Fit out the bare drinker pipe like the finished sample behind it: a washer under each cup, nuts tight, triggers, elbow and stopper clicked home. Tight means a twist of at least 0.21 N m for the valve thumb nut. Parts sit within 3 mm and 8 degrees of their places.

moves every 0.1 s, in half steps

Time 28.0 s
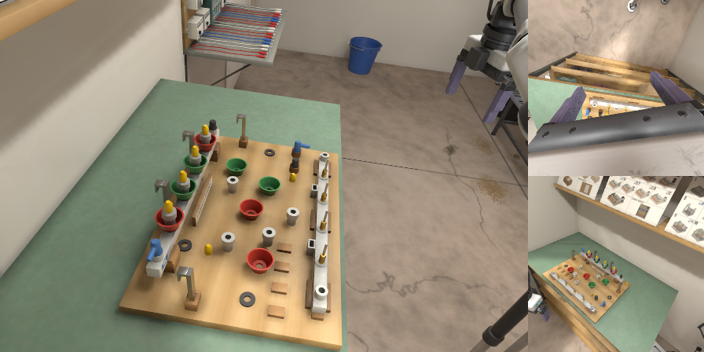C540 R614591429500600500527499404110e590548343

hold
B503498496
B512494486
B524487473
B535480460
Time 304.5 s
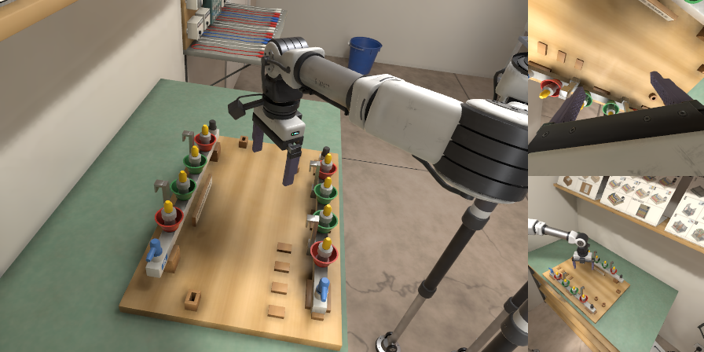C540 R516622406500600501454499589110e562551328

R611486486500564500500e556506455
R609486486500562500500e556508459
R604488487500560498500
R584490488500548498500
R557494493498534498500
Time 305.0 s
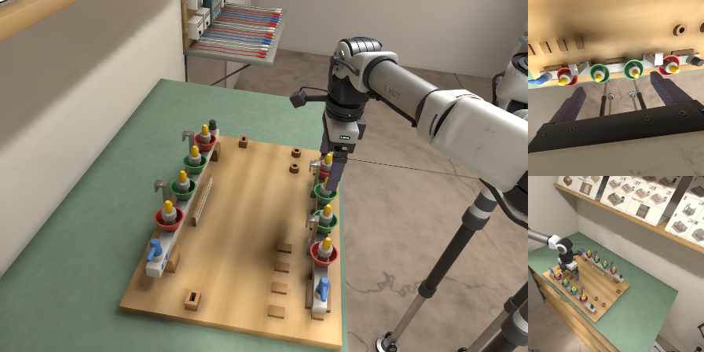C540 R543619402500600501505499600110e576553317

R529496498500518498500
hold
hold
hold
hold
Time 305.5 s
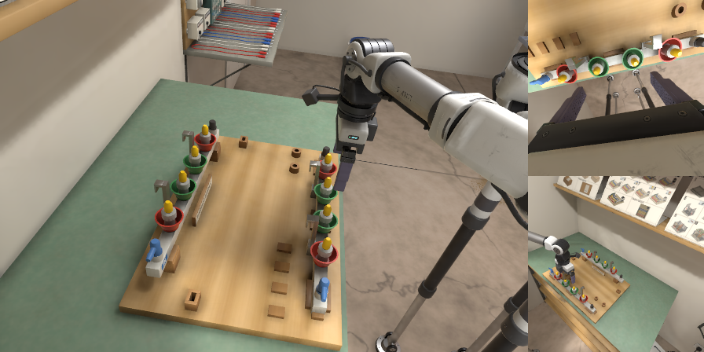C540 R546618402501600501513499599110e578554316

hold
hold
hold
hold
hold
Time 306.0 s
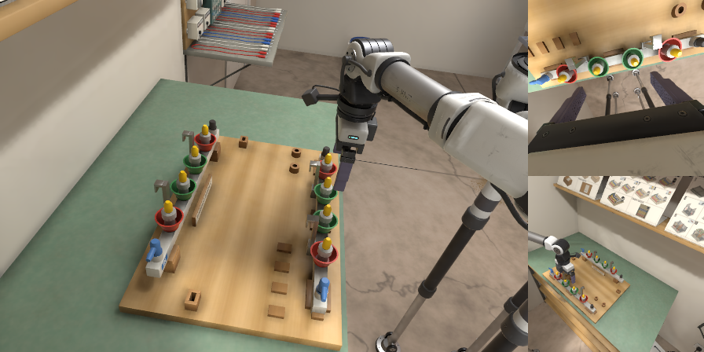C540 R546618402501600501513499599110e578554316

done
